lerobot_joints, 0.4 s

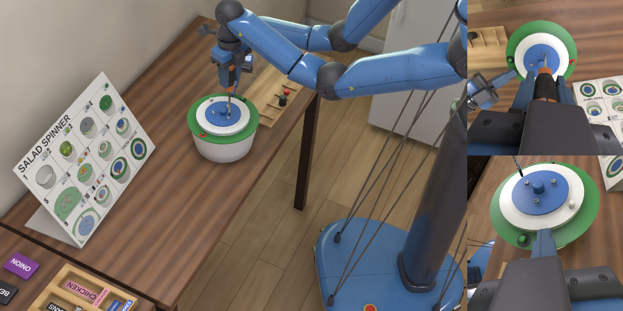R joints 27 20 68 55 -96 -97, 559 -257 132, 26 78 -57, 95 -32 1, 0. L joints -35 49 65 0 -113 165, 573 -129 292, 0 0 -100, 77 64 0, 33. Torso joints 832. Base. Camera 651 1219 1458, -5 -67 -74, -100 6 0
{"right_j1.pos": 27.1, "right_j2.pos": 19.6, "right_j3.pos": 68.5, "right_j4.pos": 54.9, "right_j5.pos": -95.8, "right_j6.pos": -96.8, "right_grip.pos": 0, "left_j1.pos": -35.0, "left_j2.pos": 48.5, "left_j3.pos": 64.9, "left_j4.pos": 0.0, "left_j5.pos": -113.4, "left_j6.pos": 165.0, "left_grip.pos": 35, "t1.pos": 831.7, "forward.pos": 0.0, "left.pos": 0.0, "turn_left.pos": 0.0}

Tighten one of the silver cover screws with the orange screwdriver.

{"right_j1.pos": 26.9, "right_j2.pos": 19.7, "right_j3.pos": 67.7, "right_j4.pos": 54.3, "right_j5.pos": -95.3, "right_j6.pos": -97.0, "right_grip.pos": 0, "left_j1.pos": -35.0, "left_j2.pos": 49.4, "left_j3.pos": 61.8, "left_j4.pos": 0.0, "left_j5.pos": -111.4, "left_j6.pos": 165.1, "left_grip.pos": 0, "t1.pos": 831.4, "forward.pos": -0.1, "left.pos": 0.1, "turn_left.pos": 0.0}
